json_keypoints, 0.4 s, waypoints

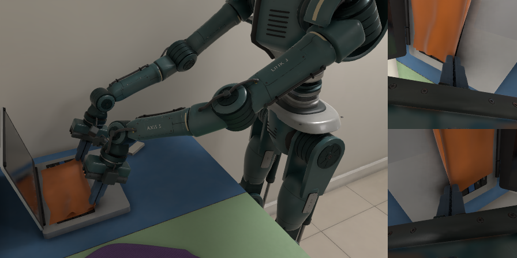R 674 -146 823, 47 7 -88, 87 13 47, 2. L 641 78 824, 47 7 -88, -87 -12 -48, 2. Base. Camera 597 803 1426, -27 -83 -49, -95 31 0
{"right": {"points": [617.6, -153.7, 929.3, 663.9, -147.0, 818.2, 683.1, -144.1, 828.6]}, "left": {"points": [584.9, 69.0, 929.2, 631.9, 76.5, 818.5, 651.0, 79.1, 829.0]}, "base": [0.0, 0.0, 0.000]}

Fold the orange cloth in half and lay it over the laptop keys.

{"right": {"points": [617.7, -153.7, 929.5, 655.4, -148.4, 813.7, 692.0, -143.0, 833.5]}, "left": {"points": [585.0, 69.1, 929.4, 623.3, 75.5, 814.0, 659.9, 80.6, 834.1]}, "base": [-0.1, 0.0, 0.000]}
